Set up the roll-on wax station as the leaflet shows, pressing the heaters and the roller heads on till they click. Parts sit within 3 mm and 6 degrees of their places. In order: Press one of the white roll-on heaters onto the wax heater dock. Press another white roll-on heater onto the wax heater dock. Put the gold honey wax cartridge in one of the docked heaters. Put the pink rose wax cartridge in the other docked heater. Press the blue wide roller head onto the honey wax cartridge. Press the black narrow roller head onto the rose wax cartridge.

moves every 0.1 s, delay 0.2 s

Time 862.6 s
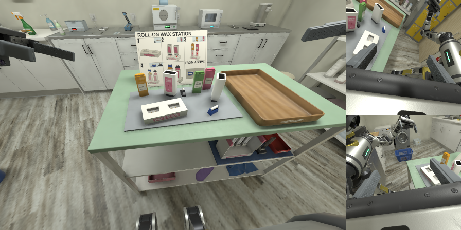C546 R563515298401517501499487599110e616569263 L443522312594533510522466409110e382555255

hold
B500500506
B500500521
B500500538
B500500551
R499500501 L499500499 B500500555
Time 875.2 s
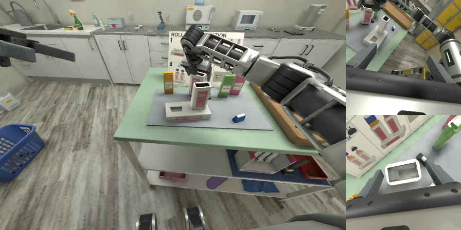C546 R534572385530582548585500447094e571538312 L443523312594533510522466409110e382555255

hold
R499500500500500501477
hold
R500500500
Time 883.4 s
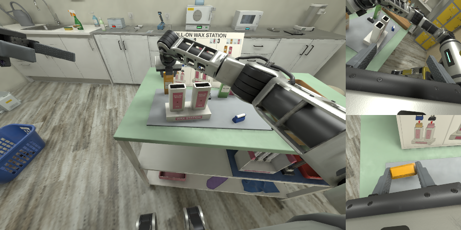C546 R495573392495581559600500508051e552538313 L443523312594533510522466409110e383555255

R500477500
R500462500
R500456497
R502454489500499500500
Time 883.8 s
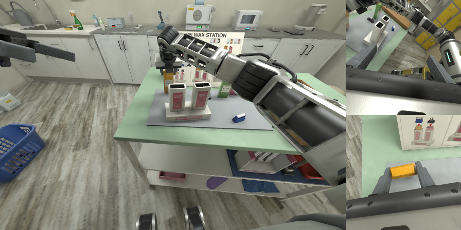C546 R495569392495581559600500508051e551536313 L443523312594533510522466409110e382555255

R505457480
R508463471
R508469464
R509473460
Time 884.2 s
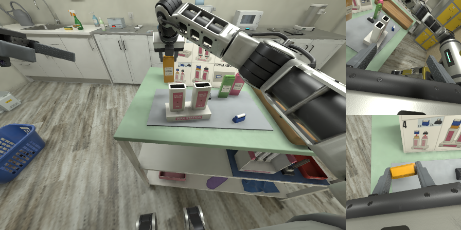C546 R496550388495581559600500509051e554527313 L443523312594533510522466409110e383555255

R510475459500500500500
R510476458
R510476458e517487496
R510479459e519477493
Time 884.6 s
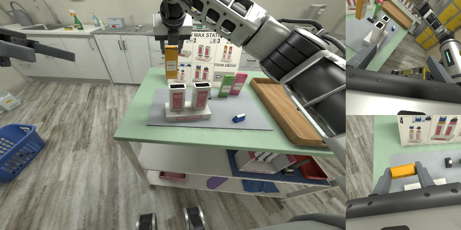C546 R500538371495581559600500510051e564523312 L443523312594533510522466409110e382555255

R509485461500499499500e522472490
R507498471e518482492
R504509483499500500500
R502510493
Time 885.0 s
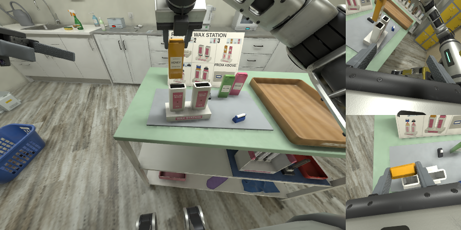C546 R504529354494580559599499510051e572514310 L443522312594533510522466409110e383555255

hold
hold
hold
R499504501
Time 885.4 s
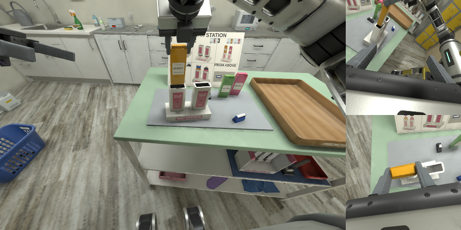C546 R506532349494581559599499510051e575514309 L443523312594533510522466409110e382555255

R499508501
R500511500
R500513500
R500517500
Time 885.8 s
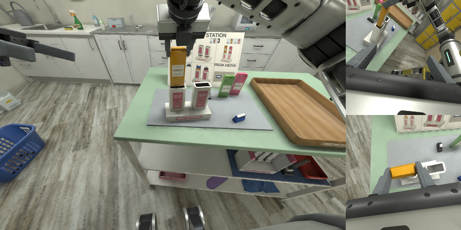C546 R505534349494581559599499511051e575515309 L443523312594533510522466409110e383555255

R500523500
R500530500
R500535500
R500535500
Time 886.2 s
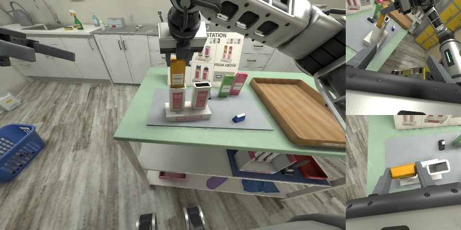C546 R505543349495581559599499511051e577519309 L443523312594533510522466409110e382555255

R500532500
R500524500
R500515500
R500507499
